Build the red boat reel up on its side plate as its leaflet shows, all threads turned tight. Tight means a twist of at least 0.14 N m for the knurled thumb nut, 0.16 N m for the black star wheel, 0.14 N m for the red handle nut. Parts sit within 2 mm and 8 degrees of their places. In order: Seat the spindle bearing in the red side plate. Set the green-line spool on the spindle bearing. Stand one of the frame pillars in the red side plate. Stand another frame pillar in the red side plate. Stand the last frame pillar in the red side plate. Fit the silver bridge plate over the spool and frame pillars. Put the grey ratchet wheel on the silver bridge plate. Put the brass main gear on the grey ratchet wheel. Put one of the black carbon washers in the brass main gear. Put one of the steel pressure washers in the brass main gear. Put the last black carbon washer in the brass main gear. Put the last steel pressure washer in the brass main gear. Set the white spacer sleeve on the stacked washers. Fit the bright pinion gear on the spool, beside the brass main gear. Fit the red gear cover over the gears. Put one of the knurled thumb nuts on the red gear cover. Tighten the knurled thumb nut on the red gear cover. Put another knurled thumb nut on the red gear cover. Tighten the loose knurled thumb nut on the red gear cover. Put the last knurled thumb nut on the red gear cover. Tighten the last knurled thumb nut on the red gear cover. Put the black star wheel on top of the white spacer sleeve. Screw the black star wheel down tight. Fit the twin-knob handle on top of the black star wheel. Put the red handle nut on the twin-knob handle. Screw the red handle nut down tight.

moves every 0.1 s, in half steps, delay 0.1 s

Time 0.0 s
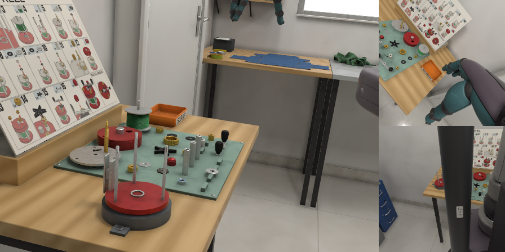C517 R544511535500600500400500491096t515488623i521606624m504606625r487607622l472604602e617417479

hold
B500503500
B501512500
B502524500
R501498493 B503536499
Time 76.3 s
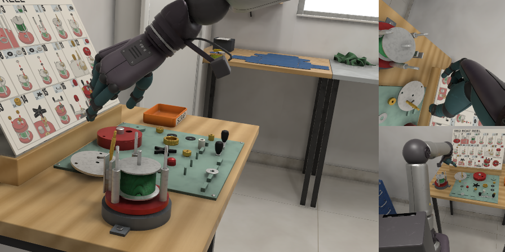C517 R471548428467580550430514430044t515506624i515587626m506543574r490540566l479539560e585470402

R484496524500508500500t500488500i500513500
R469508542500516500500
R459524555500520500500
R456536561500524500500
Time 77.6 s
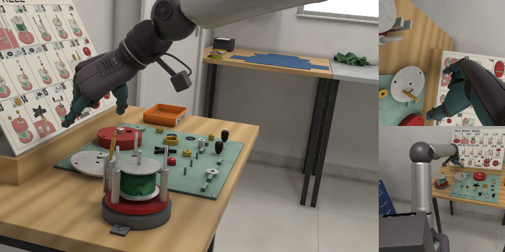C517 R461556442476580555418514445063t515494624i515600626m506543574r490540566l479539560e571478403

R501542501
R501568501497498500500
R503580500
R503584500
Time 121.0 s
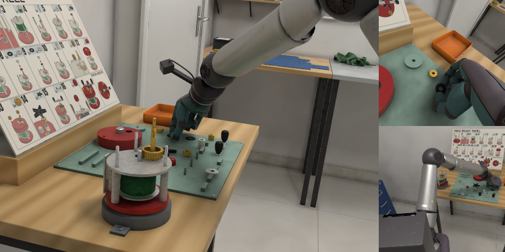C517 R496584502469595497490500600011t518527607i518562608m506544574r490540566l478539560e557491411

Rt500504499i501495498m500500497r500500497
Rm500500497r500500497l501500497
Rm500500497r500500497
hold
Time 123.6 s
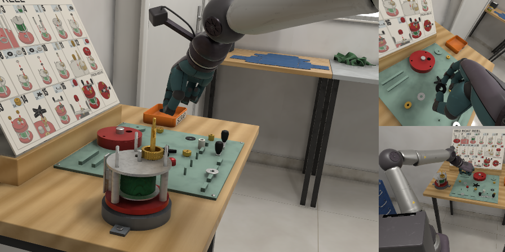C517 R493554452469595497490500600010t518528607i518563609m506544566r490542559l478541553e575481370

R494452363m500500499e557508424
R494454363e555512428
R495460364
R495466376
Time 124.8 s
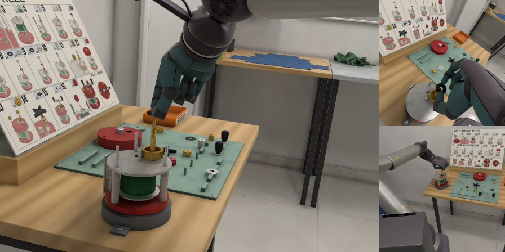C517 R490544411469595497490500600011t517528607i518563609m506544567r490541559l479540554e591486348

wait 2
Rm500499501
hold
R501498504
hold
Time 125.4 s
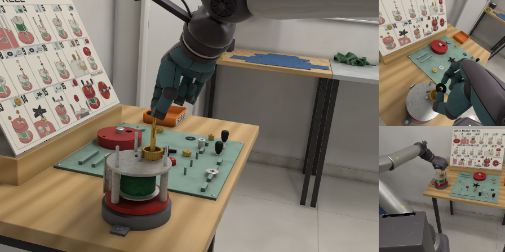C517 R490544411469595497490500600010t517528606i518563609m506544568r490541560l479540554e591486348

hold
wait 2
R501502504
R503506506
R503510506
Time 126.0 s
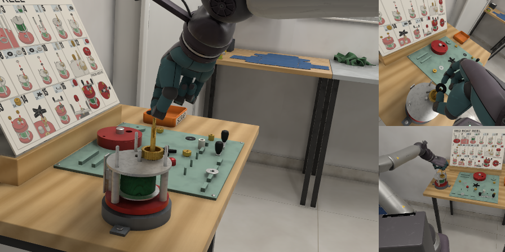C517 R490545411469595497490500600010t517528606i518563609m506543568r490541560l479540554e591486348

R501512504
R501512504
R501512501
R503512503
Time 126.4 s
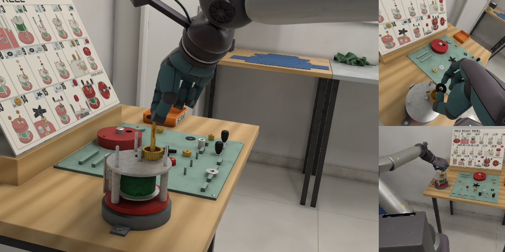C517 R490547412470595497490500600010t517528606i518563609m506543568r490541560l479540554e591486348

R501512501
R501514501
R501514501
R503514503
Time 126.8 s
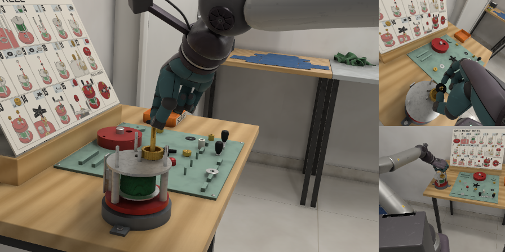C517 R490549412469595497490500600010t517528606i518563609m506543568r490541560l479540554e590487347

R503512503
R503510503
hold
hold
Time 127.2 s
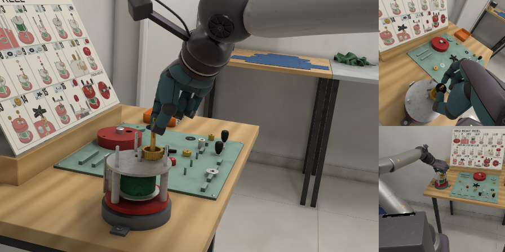C517 R490551412470595497490500600010t517528606i518563609m506543568r490541560l479540554e590487347

hold
hold
R501510501
R501522501
R501534501
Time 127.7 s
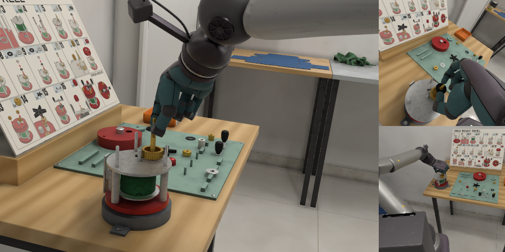C517 R490552412469595497490500600010t517528606i518563609m506543568r490541560l479540554e590487347

R500538503
R501536504
R503530503t500501500i500497498
Ri500499500
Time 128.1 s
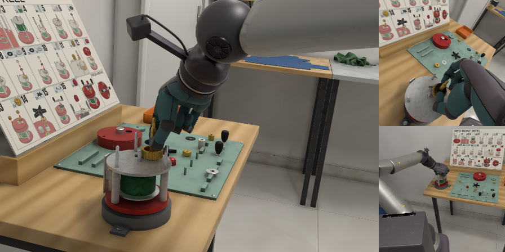C517 R490557412469595497490500600010t517528606i518563609m506543568r490541560l479540554e588489346

R501510501t500499500i500501500
Rt499497499i500504500
Rt499494501i499506500
Rt499495500
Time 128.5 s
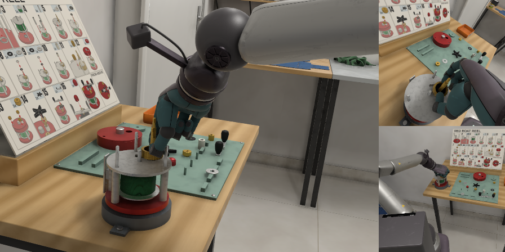C517 R490559412469595497490500600013t517526606i518565608m506543568r490541560l479540554e587490345

Rt500497500
Ri500502500
Rt500501500
hold
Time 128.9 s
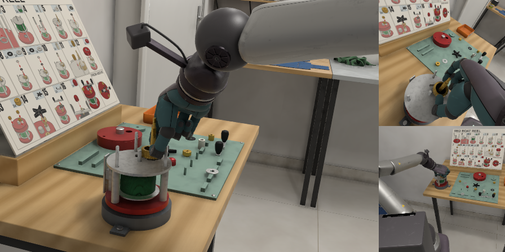C517 R490559412469595497490500600019t517523606i517568608m506543568r490541560l479540554e587490345

Ri500502500m500500502r500500502l500500501
Rt500501500i500501500l500500502
hold
hold
R503474503t500498500i500502500m500500502r500500502l500500501
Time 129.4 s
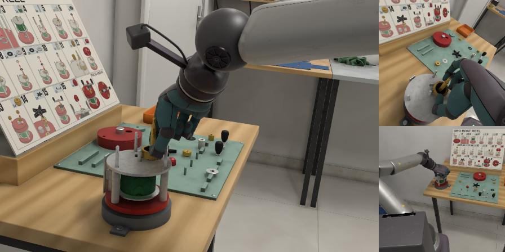C517 R490559412469595497490500600018t517524607i517570608m506543570r490541562l479540556e587490345

R501446504m500500503r500499503l500499502
R501410510m500500504l500499503
R498392521500498500500
R494404554r500500501
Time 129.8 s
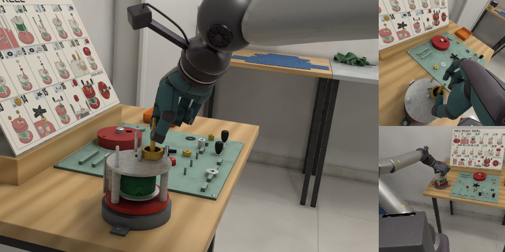C517 R490551412469595497490500600021t517522607i517572608m506543573r490540565l478539559e589488347

R488436585499496501500
R485494607
R485548613500496503500
R487588609501496501500
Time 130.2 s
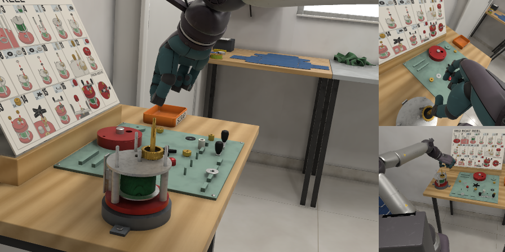C517 R488543424469595496488501599021t517522607i517572608m506543574r490541565l478539559e587483354

R488608605501496501500
R490618600
R490620598500496500500
R491614588
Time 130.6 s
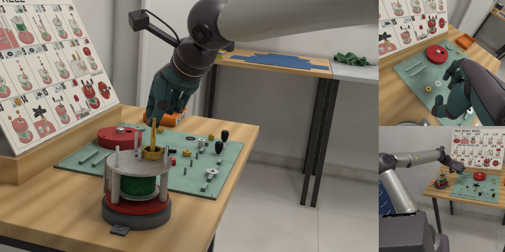C517 R486559440469595496486500599021t517522607i517572608m506543574r490541565l478539559e577484362

R493600578
R494580559501498501500
R497560542
R498538527
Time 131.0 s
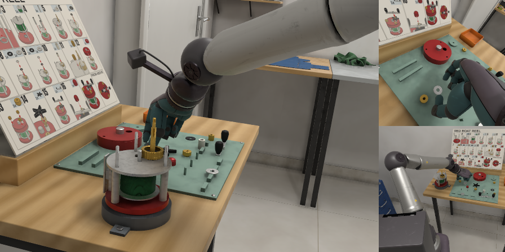C517 R484574451470595495485500599021t517522607i517572608m506543574r490541565l478539559e566488370

hold
hold
hold
hold
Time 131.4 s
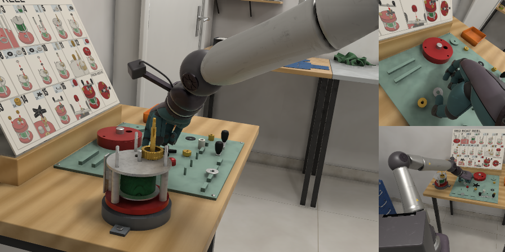C517 R484577454469595496485499599021t517522607i517572608m506543574r490541565l478539559e563490373

R503514500
R504530499
R504538499497500500500
R503534500
R503522500
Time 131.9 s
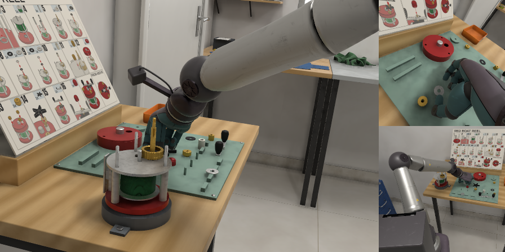C517 R484581453469595496485500599021t517522607i517572608m506543574r490541565l478539559e562491373

hold
hold
Rt500505500i500494500
hold
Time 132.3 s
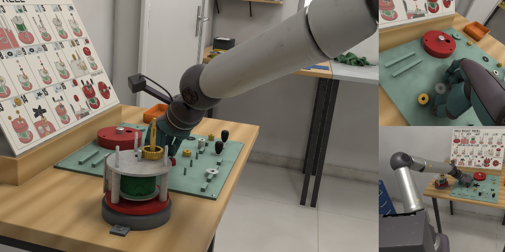C517 R484583453469595495485501599021t517522607i517572608m506543574r490541565l478539559e561492373

hold
Ri501494500
hold
Rt501502500i501494500
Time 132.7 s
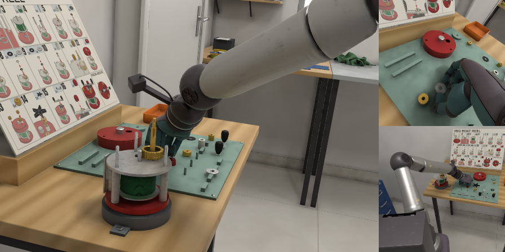C517 R484583453469595495485501599013t517527607i517566608m506543574r490541565l478539559e561492374

Rt500503500i500494500
Rt500501500i500499500
Rt500502499i501497498
Rt500503498i501496497m500500497r500500497l501500497
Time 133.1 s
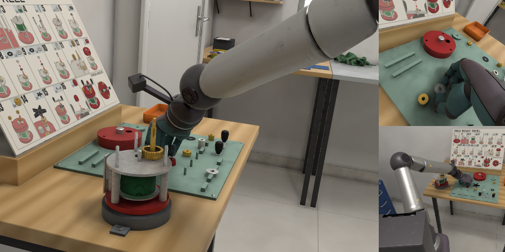C517 R484583453469595495485501599010t517527607i518562609m506543574r490541565l478539559e561492374

hold
Rt500503498i501494497m500500497
Rt500502499i501495498m500500497r499500497l500500498
Rm500500497l500501498
Rr500501498
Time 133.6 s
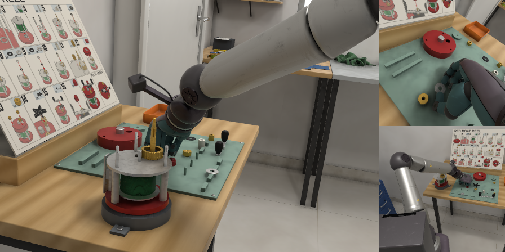C517 R484583453469595495485501599010t518528607i518562609m506544570r490540562l479539556e561492374

Rr500501499
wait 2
R500494500
R500486500
R500472500
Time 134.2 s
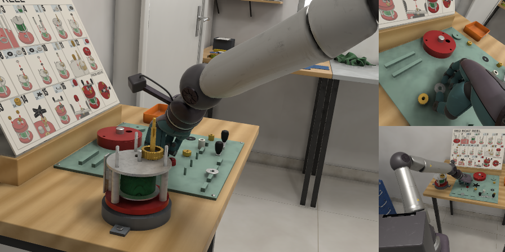C517 R484583453469595495485501599010t518528607i518562609m506543568r490541560l479540555e561492374

R503456500
R504434496
R506414489
R504396473
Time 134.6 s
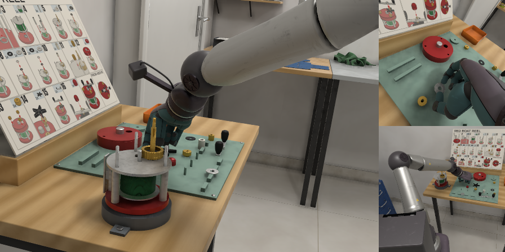C517 R484576453469595495485501599010t518528607i518562609m507543568r490541560l479540555e563490373

R509386458500502500500
R510386436
R516392419500504500500e567482439
R519406402500504500500e570490434
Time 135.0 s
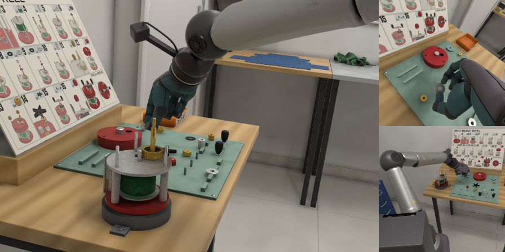C517 R485559446469595495485500599010t518528607i518562609m506543568r490541560l479540555e572484369

R520420390500504500500t499502498i501494497e570496431
R520434381500504500500t499503498e570500434
R520444378500504500500m500501499r500501499l500500499e565504438
R520458387500504500500i501493497m500501498r500501498l500501498e558508445
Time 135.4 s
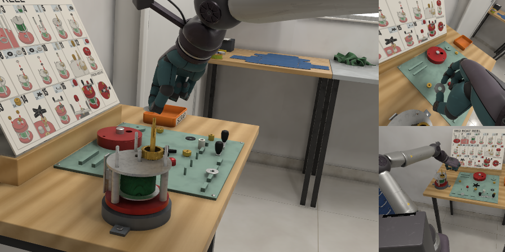C517 R488547429469595496487500599010t517528607i518562609m506543568r490541560l479540555e582483358

R517472401500504500500m500501498e548510452
R514492427t501503499i500497499m500500498
R510506451t501503499i500498500r500500499
R507510473t501504501i500497502m500499508r500498508l501498507
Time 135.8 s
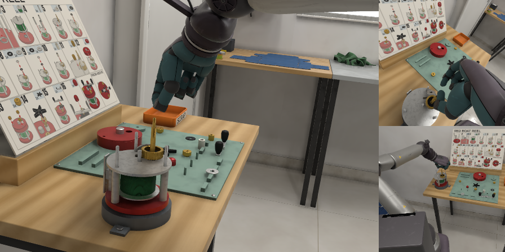C517 R490543414468595497489500599003t517532605i519555606m507544566r490542558l478541553e591484350

Rt500504501
Rt500504501i500497501
Rt500504500
Rt500499500i500503500
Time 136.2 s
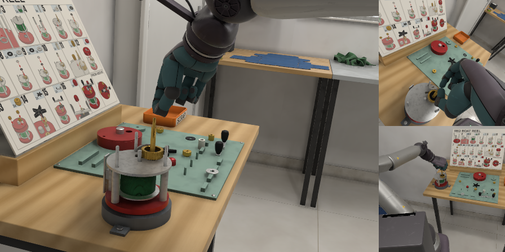C517 R491544412469595497490500599000t518537606i519552608m507543573r490540566l479539560e592485348

R500498503497502497500t499487500i498518500
R497496506493506490500t499485501i498519500
R494494508489512483500
R491494511483518474500t500495500
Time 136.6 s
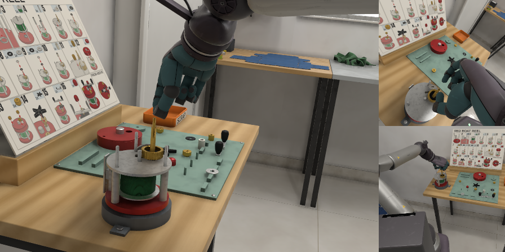C517 R491544412471596495491502600016t517525607i517568608m507544574r490540566l479539560e591485349

R491494514479522470500
R491494514475524466500t500499499
R490494516472524466500
R490494516469524466500
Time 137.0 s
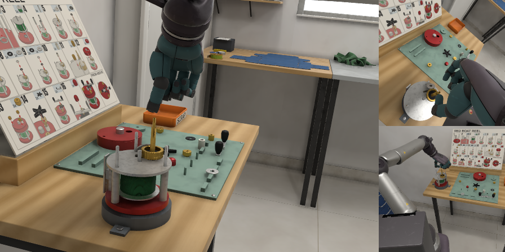C517 R489544413485598488504513599020t517522606i517571608m507544574r490540566l479539560e581486354

R491498517468524467500
R491502517466526469500
R491512517466526472500
R491524517465526473500
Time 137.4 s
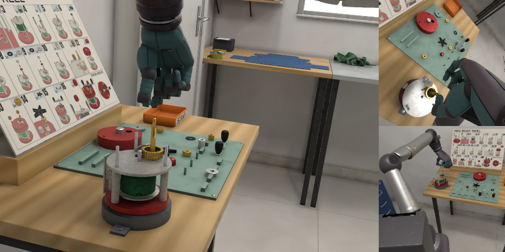C517 R488543415499596472521527594020t517522606i517571608m507544574r490540566l479539560e568490364

R493542516468522476500
R494558514469520480500
R497564511477514486500
R499560507
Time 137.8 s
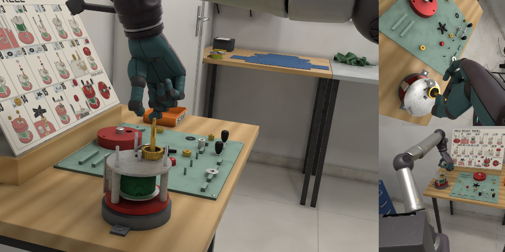C517 R487550416507590456536539585020t517522606i517571608m507544574r490540566l479539560e557495375

R501542504
R501524501
hold
hold
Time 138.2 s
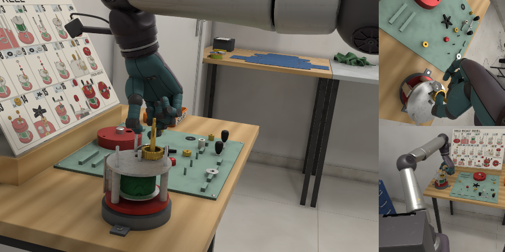C517 R487556417508588452539541582020t517522606i517571608m507544574r490540566l479539560e554498377

hold
hold
R501506501
R503510500
R503516500497502500500
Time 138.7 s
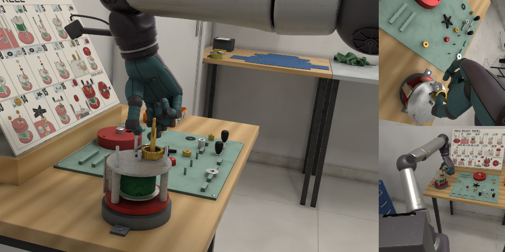C517 R487557417508588452539541582020t517522606i517571608m507544574r490540566l479539560e554498377

R503518500
R503518500
R503516500
hold
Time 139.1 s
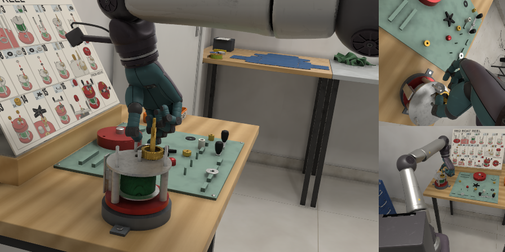C517 R487560416507587451540542582020t517522606i517571608m507544574r490540566l479539560e553499377

R503506500
hold
Rt500505500i500495500
hold
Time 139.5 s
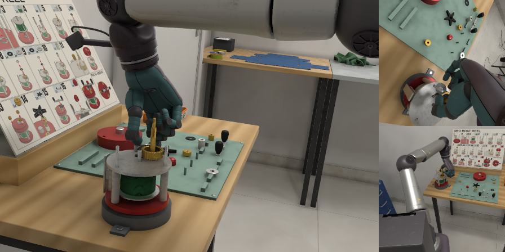C517 R487561416507587451540542582020t517522606i517571608m507544574r490540566l479539560e553499376

Ri500495500
Ri500495500
Rt500501500i500495500
Rt501502500i501495500
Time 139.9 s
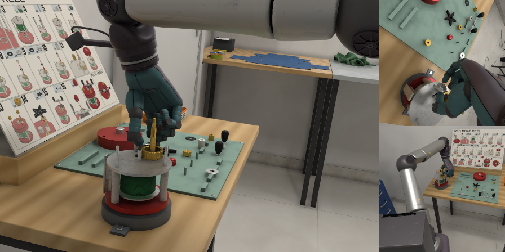C517 R487561416507587451540542582012t517527606i517565608m507544574r490540566l479539560e553499376

Rt501503500i501495500
Rt500501500i500498499
Rt500503498i500496497m500500498r500500497l500500498
Rm500500497l500500497
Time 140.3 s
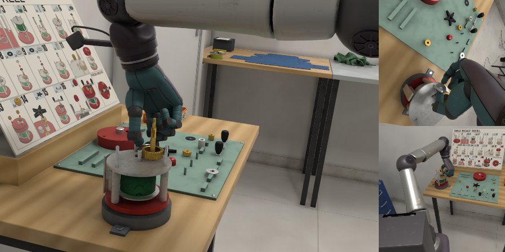C517 R487561416507587451540542582011t517527607i518562608m507544574r490540566l479539560e553499376

Rt500505498i501495498m500500497r500500497
Ri501494498m500500497r500500497l501500497
hold
Rm500500497r500500497l501501498
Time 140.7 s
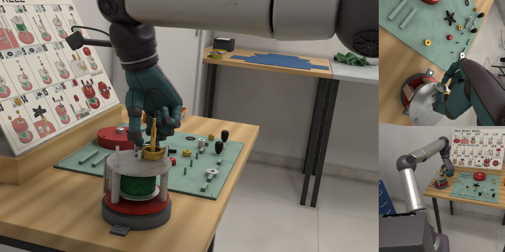C517 R487561416507587451540542582010t517528607i518563608m507544570r490540562l479539556e553499376

Rm500500497r500500497l500500498
hold
Rm500500497r500501498l500501498
hold
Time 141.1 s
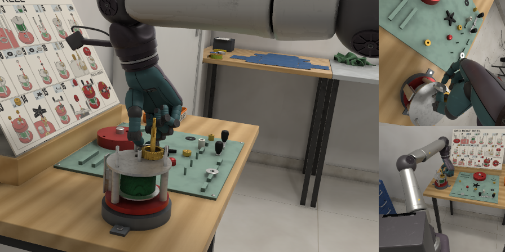C517 R487561416507587451540542582010t517528607i518563608m507544567r490540559l479539554e553499376

hold
R503496500m500501499r499501499l500501499
R504490499
R506482500
R506474500
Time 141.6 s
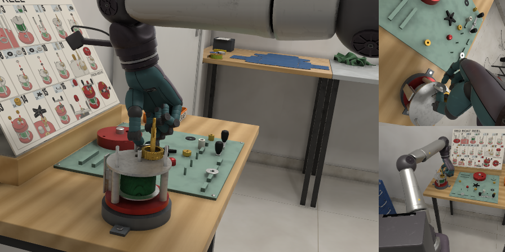C517 R487561416507587451540542582010t517528607i518563608m507544564r490541558l479541552e553499376

R506466500
R504458501e504496501
R503446500503498503500
R503436500506496503500
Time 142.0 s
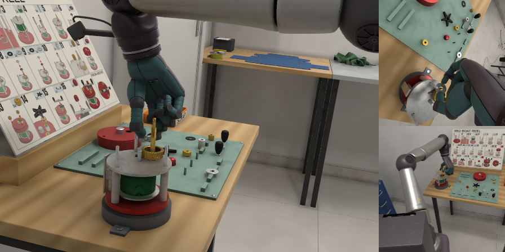C517 R488556416507587451540542582011t517528607i518563609m507545564r490541558l479541552e555497377

R504434496514490509500
R506436492523484514500
R509450489528480520500
R509464486532476524500
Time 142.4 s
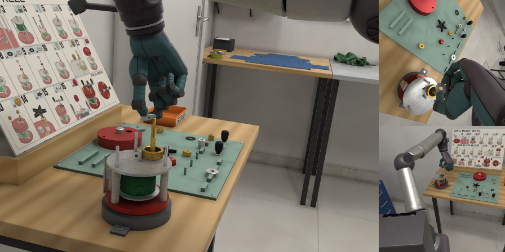C517 R488547416506590457535539585011t517528607i518563609m507545564r490541558l479541552e558494375

R510480487534476526500
R510490487534474528500
R511496489532474530500
R511500489532474533500
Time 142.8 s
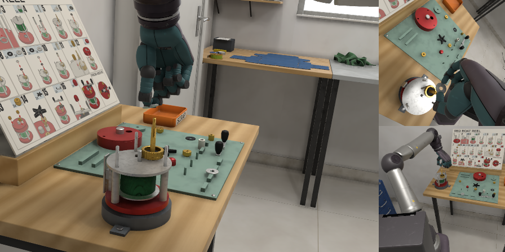C517 R489543414498596473519527594011t517529607i518563609m507545564r490541558l479541552e568489365

R511502489531474534500
R511504489528476534500
R511504489524478533500
R510506493520480528500t500503497i501495498r500501500
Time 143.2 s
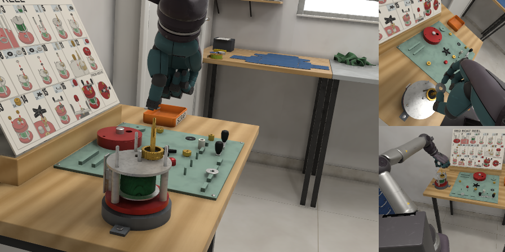C517 R490543413484598488502512599010t517529607i518563608m507545564r490541558l479541552e581485355

R509506494517484523500t500503498m500500501
R507506499511488517500t500502498i501496499m500500502r500500501l500499501
R504506499m500499503r500500502l500499502
R504502501
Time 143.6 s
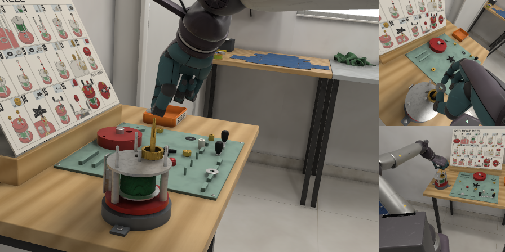C517 R490544412472596495492502600010t517529607i518563609m507545565r490542558l478541552e590484350

Rr500500502
R501500501501500501500
hold
hold
